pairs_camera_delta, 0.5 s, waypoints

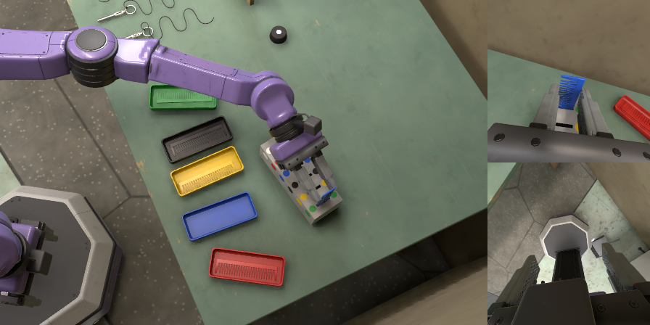R -332 172 870, -1 33 94, -15 93 -33, 94. L 152 52 1035, 50 85 16, -83 53 -19, 29. Camera 1098, 1 -33 -94

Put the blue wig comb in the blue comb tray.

R: position x=+0 y=+0 z=+0 | L: position x=-1 y=-17 z=-53 rotation rx=+0.5 ry=+0.3 rz=+0.4 grip=-5
